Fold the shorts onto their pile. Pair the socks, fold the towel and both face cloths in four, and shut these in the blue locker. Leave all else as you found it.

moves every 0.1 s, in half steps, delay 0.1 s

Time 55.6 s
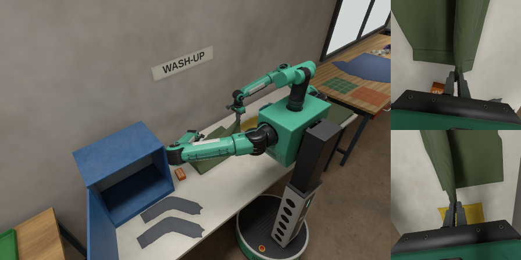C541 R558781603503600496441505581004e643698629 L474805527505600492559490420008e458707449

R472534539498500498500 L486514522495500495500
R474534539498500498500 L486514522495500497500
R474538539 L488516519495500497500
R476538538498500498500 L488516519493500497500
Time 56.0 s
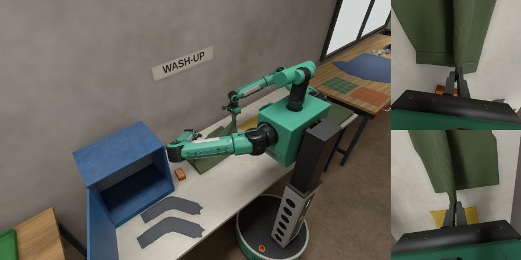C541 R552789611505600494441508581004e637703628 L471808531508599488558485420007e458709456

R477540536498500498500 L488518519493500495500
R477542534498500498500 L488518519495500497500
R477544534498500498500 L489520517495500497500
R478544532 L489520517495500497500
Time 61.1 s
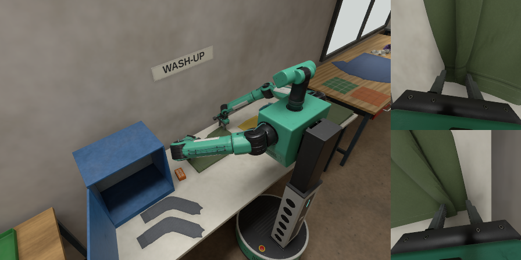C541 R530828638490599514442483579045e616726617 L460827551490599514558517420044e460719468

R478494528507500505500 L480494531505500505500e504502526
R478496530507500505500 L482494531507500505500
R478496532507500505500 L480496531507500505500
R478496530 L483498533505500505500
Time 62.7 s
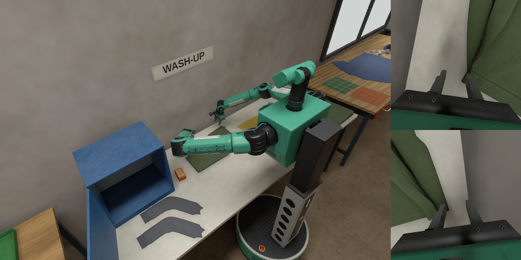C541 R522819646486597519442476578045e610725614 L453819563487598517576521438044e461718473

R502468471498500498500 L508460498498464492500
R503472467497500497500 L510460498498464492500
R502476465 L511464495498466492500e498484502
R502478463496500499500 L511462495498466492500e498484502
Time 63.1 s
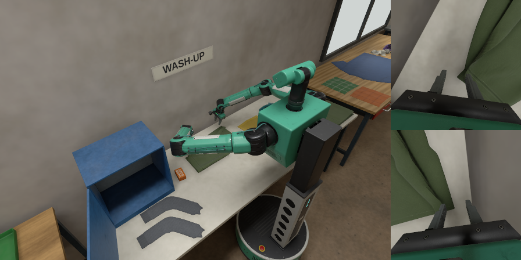C541 R522813640488598518442478579045e612720616 L454812562490599513590515459044e460715472

R502480463496500499500 L511462495498466492500e498484502
R502482463 L513462495496466493500
R499484461498500498500 L516462496496466493500
R499486461497500497500 L518462496496464493500
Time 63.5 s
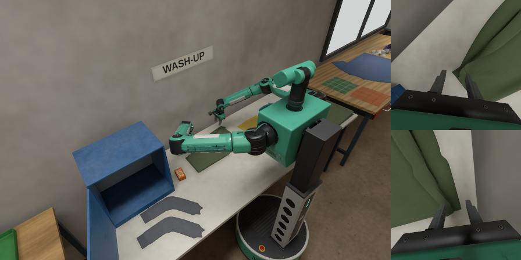C541 R521810633488598516442480579045e612717617 L457804561493599509598509482044e459711471

R499486459 L515464495496464493500
R499488459498500498500 L515462495497466495500
R499490459498500498500 L519464494497466495500
R499490459498500498500 L520464496497466495500
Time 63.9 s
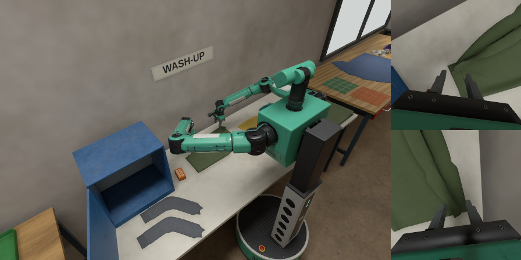C541 R520808625490598514442483580045e611715617 L459797560496600506600504508044e459709471

R499492459498500498500 L520464496495464495500
R499494459496500499500 L519464494495464495500
R499494457 L521464495495466497500
R497494462498500498500 L521468493495468497500
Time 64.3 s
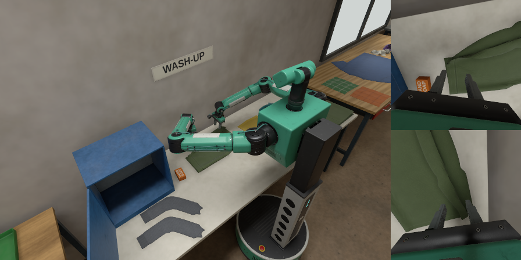C541 R519807616491599512442485580045e610714616 L463790559498600502594501533044e459707470

R501496475 L516478496497480497500
R502498491
hold
L502498500
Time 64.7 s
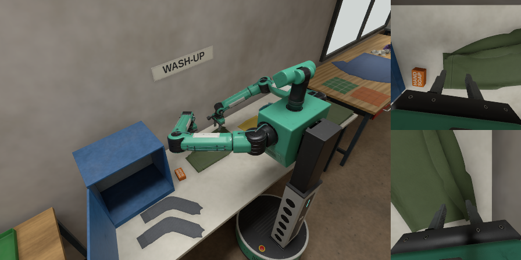C541 R519806612492599511442486580045e608714615 L465787559500600500590500544044e458705470

hold
hold
hold
R502498500
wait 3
R490508482
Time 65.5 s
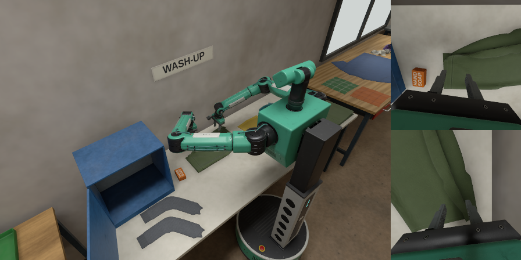C541 R519806612492599511442486580045e608714615 L465787559500600500590500544044e458705470

R476520465500500500504
R469528456502500502500
R471530461
R476536465
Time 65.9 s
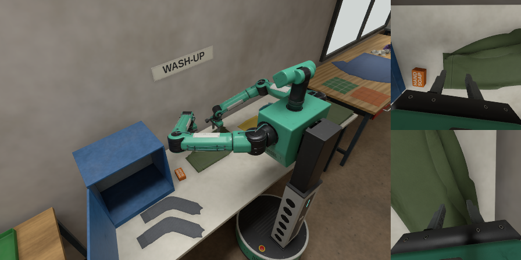C541 R514810607492599512442485580049e603717612 L465787559500600500590500544044e458705470

R480540466500500502504
R483546471
R487550478502500502500
R492554483502500502500
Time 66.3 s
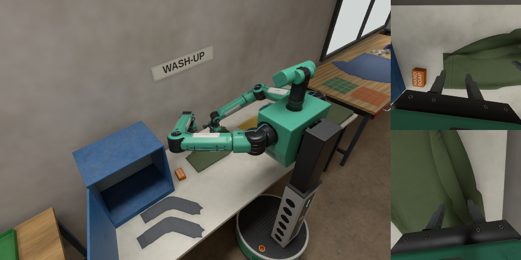C541 R509819600491599512442485580053e597723605 L465787559500600500590500544044e458705470

R495550489
R501532494500500502500
R502510498
hold
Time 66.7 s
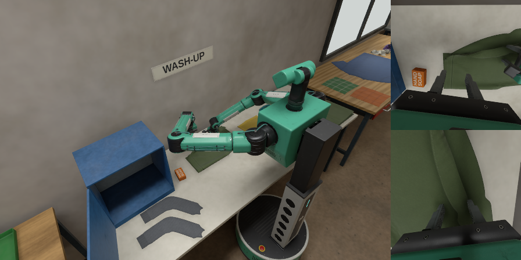C541 R508829597490599513442484580053e594730601 L465787559500600500590500544044e458705470

hold
R494498512
R484498522500500500503
R478498528
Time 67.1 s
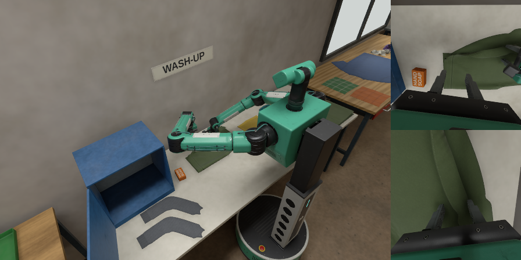C541 R507829598490599514442483580053e594730600 L465786559500600500590500544044e458705470

R478496528
R479496527
R479498527
R479498527
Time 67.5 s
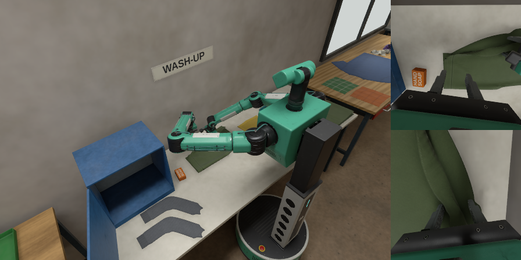C541 R502829604490599513442484580056e591732596 L465787559500600500590500544044e458705470

R479496525
R479496527502500502500
R479498527
R478498528
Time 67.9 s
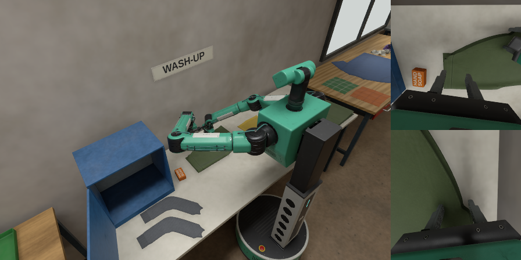C541 R497829610490599514442483580056e586734590 L465787559500600500590500544044e458705470

R481496525
R492496512
hold
hold
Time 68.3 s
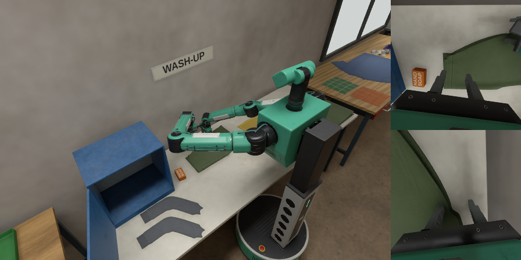C541 R492829615490599514442483580056e578737576 L465787559500600500590500544044e458705470

R508496498
hold
hold
hold
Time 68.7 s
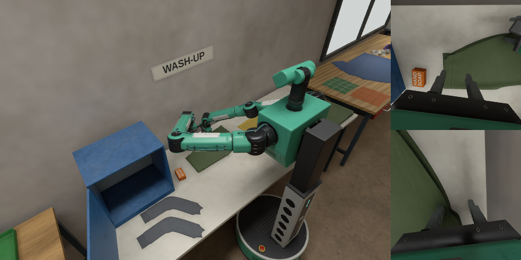C541 R492829615490599514442483580056e578737575 L465787559500600500590500544044e458705470

hold
R514480491500490498497 L503500505500498500500
R520464481499480496500 L503502512500496500500
R526454478499474496500 L504502518498494502500
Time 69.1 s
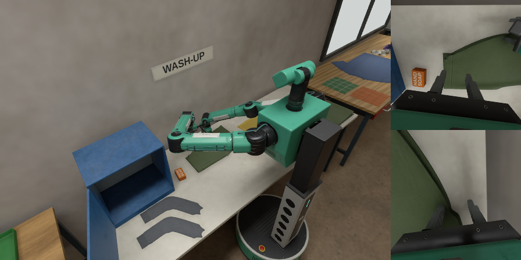C541 R492828614490599514440483578053e579736578 L465787559500600500590500544044e459705471

R529454467499470494500 L504502520500494502500
R535456457498466492500 L502504518500494500503
R540462448496464493500 L502506518500494500500
R539468446496464493500 L502506520500494500500
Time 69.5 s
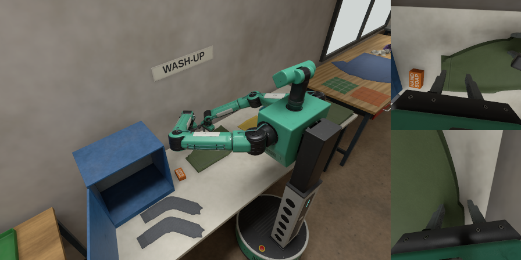C541 R498820608492599511424487564053e588728595 L465788563500600500588500548044e459706474

R541474446496464493500e519472529 L503506522500494500500
R543480443496462493500 L503504522500494500500e507502531
R543484443497462495500 L502504520500494502500
R542486441497464495497 L500504520500494502500
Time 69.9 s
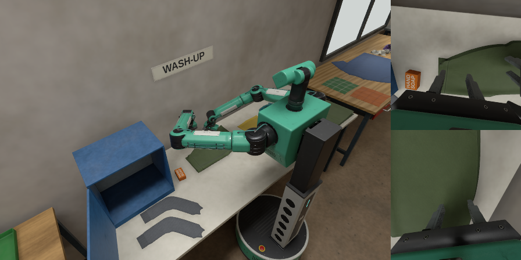C541 R505815597494600507410492543053e593721603 L465790568500600499586500552047e460707479

R542490441497464495497 L502506520500496500500
R542492441497464495500 L503504522500494500503
R542494441497464495500 L500504520500494500500
R543496443495464495500 L503504522502494502500
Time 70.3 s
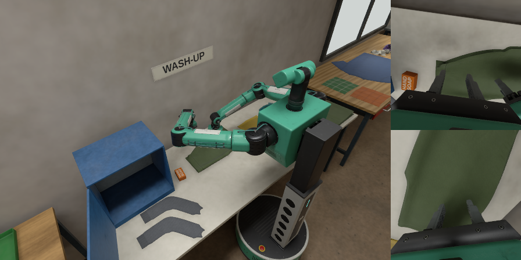C541 R513813585496600504402496518050e597718606 L464791572500600499584500555050e461708484

R543498443495464495500 L502506520502494502500
R539500444495464497500 L510506524500494500500
R529504455498466498500 L534512540
R522508468500470498500 L560520556
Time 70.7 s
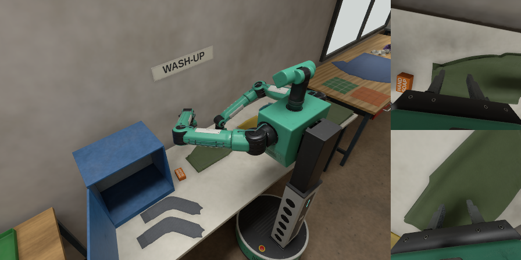C541 R521813573499600500400499492050e598717608 L465793577500600500581500559050e463709488

R517510476500472498500 L574528563
R517510476500472500500 L574532563
R517510474500472500500 L571536560
R515510474500472500500 L570540556
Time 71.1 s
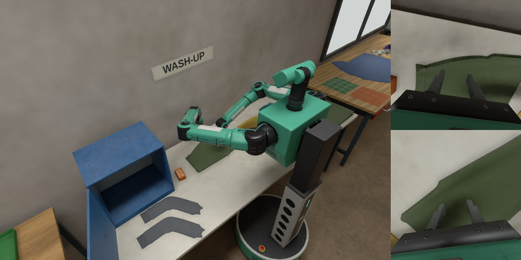C541 R525815567500600500404500471050e598718607 L477799589500600499581500559050e469714502

R515510474500470500500 L567548553
R517510474500470502500 L562558549
R517510474500472500500 L552572540
R516508478500474500500 L540572530
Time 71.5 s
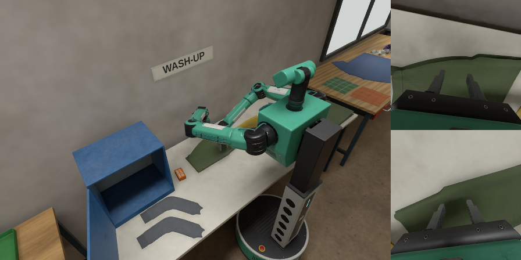C541 R528817562500600500413500451050e597719606 L490809601500600499581500559050e479721515

R509504486500484500500 L522546516502500502500
hold
hold
hold
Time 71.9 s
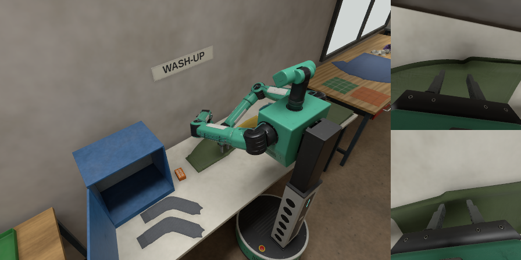C541 R529819559500600500419500441050e596720606 L496819605500600500581500559050e485727520

hold
R502502500500500500504 L502500500500500500504
R500516500 L502512498
R498532498 L502528498500500500504
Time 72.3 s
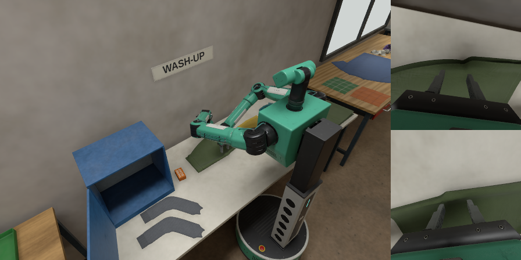C541 R529819559500600500419500441054e596720606 L495819605500600500581500559051e485727520

R496540499 L499536496
R496540499 L497536497
R496538499 L499536496
R496536499 L502532498
